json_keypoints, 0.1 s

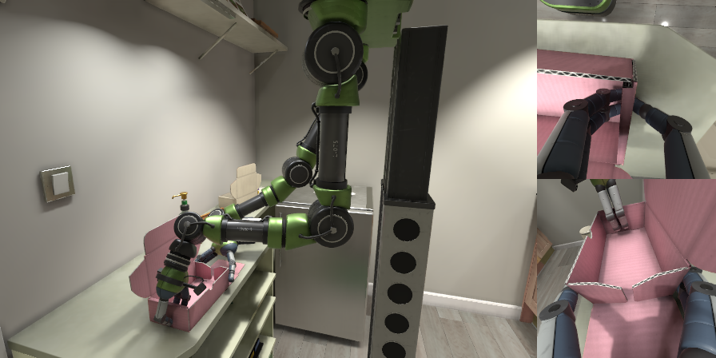R 431 169 34, 0 89 -45, 100 -4 -8, 126, tips 0 -75 146, 12 74 146, -12 71 146. L 432 370 24, 15 -4 -99, 4 100 -3, 3, tips 0 10 142, 12 -10 143, -12 -10 144. Base. Camera -12 924 540, 31 -92 -23, -95 -31 0
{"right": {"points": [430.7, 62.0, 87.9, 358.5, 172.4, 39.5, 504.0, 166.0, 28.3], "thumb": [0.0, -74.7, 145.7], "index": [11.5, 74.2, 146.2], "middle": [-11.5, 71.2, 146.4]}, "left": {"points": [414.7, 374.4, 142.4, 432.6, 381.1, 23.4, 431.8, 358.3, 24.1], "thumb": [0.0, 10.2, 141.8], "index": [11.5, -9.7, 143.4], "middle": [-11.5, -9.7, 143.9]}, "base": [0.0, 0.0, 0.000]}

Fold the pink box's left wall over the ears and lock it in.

{"right": {"points": [431.0, 62.3, 87.5, 369.4, 172.3, 38.3, 494.0, 166.6, 28.6], "thumb": [0.0, -42.6, 152.4], "index": [11.5, 47.2, 152.4], "middle": [-11.5, 48.3, 152.5]}, "left": {"points": [414.4, 367.6, 129.4, 431.3, 377.2, 10.6, 430.7, 357.3, 10.6], "thumb": [0.0, -10.3, 131.2], "index": [11.5, 6.2, 136.8], "middle": [-11.5, 5.7, 138.0]}}
